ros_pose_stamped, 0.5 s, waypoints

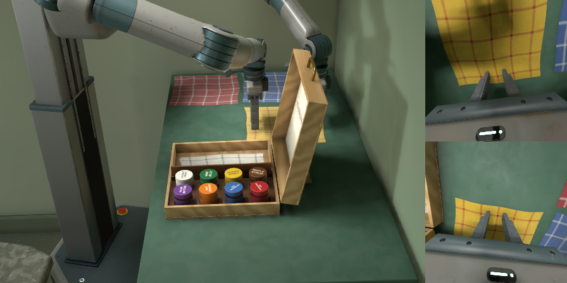R 514 87 813, 0 0 -100, -22 97 0, 36. L 706 127 813, 0 0 -100, -22 97 0, 36. Base. Camera 811 -1515 1751, -23 82 -52, 97 24 -5
right_pose: {position: {x: 0.5137, y: 0.0871, z: 0.8132}, orientation: {x: -0.113, y: 0.994, z: 0.000, w: 0.001}}
right_gripper: {position: 0.0357}
left_pose: {position: {x: 0.7055, y: 0.1271, z: 0.8131}, orientation: {x: -0.113, y: 0.994, z: 0.000, w: 0.000}}
left_gripper: {position: 0.0361}
base: {forward: 0.0000, left: 0.0000, turn_left: 0.000}

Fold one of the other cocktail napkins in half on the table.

right_pose: {position: {x: 0.5137, y: 0.0866, z: 0.8112}, orientation: {x: -0.113, y: 0.994, z: -0.001, w: 0.000}}
right_gripper: {position: 0.0290}
left_pose: {position: {x: 0.7057, y: 0.1267, z: 0.8108}, orientation: {x: -0.113, y: 0.994, z: 0.000, w: 0.000}}
left_gripper: {position: 0.0284}
base: {forward: 0.0000, left: 0.0001, turn_left: 0.000}
